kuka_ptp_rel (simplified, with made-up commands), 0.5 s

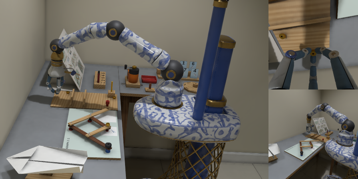R joints 16 56 -1 64 1 60 -69, 635 -171 69, 0 0 -100, 62 79 0, 13, tips 0 -14 146, 12 7 146, -13 7 146. Torso joints 531. Base. Camera 420 1538 862, -11 -91 -40, -99 7 10

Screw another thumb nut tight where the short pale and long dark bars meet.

PTP_REL {A1 -0.86, A2 -4.66, A3 2.12, A4 6.35, A5 -2.52, A6 -1.82, A7 -7.35}
GRIP(0.0)
